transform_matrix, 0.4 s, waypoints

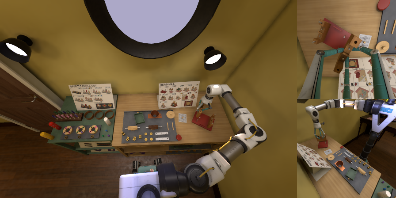R 523 -534 200, -2 -3 -100, 56 83 -3, 29, tips 0 -16 201, 20 13 200, -19 13 200. Base. Camera 45 -19 1183, 54 -4 -84, -8 -100 -1
matrix: -0.828 0.560 -0.018 0.523 0.561 0.828 -0.028 -0.534 -0.001 -0.034 -0.999 0.200; gripper: 0.029; thumb: 0.000 -0.016 0.201; index: 0.020 0.013 0.200; middle: -0.019 0.013 0.200
base: 0.000 0.000 0.000

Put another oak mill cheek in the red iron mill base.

matrix: -0.824 0.567 -0.017 0.521 0.567 0.823 -0.036 -0.573 -0.006 -0.040 -0.999 0.189; gripper: 0.015; thumb: 0.000 0.009 0.192; index: 0.016 -0.006 0.196; middle: -0.015 -0.006 0.196
